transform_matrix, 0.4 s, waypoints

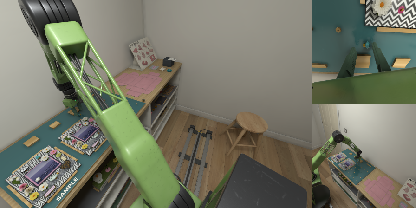R 858 -18 37, 0 0 -100, -56 83 0, 42. Base. Camera -2 131 671, 52 -58 -63, -74 -67 0
matrix: -0.826 -0.564 0.001 0.858 -0.564 0.826 0.004 -0.018 -0.003 0.003 -1.000 0.037; gripper: 0.042
base: 0.000 0.000 0.000

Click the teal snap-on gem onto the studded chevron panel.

matrix: -0.823 -0.568 0.001 0.862 -0.568 0.823 0.004 -0.021 -0.003 0.003 -1.000 0.026
